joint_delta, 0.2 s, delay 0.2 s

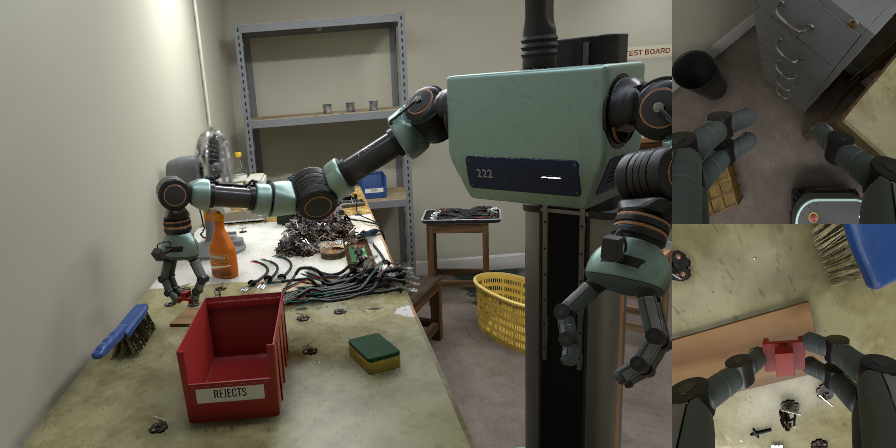R joints 38 44 57 34 -101 43, 523 -599 64, 1 0 -100, 41 -91 1, 28, tips 0 -22 145, 12 22 146, -12 23 146. L joints 9 38 133 37 -99 116, 497 306 171, 56 -4 -83, -3 -100 3, 47, tips 0 33 145, 12 -31 146, -12 -31 146. Torso joints 631. Base. Camera 1124 560 502, -66 -71 -23, -72 69 -7

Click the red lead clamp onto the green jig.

R350621766669491427485t500530485i500476490m500475490 Lt500500500i500500500m500500500 B500500500
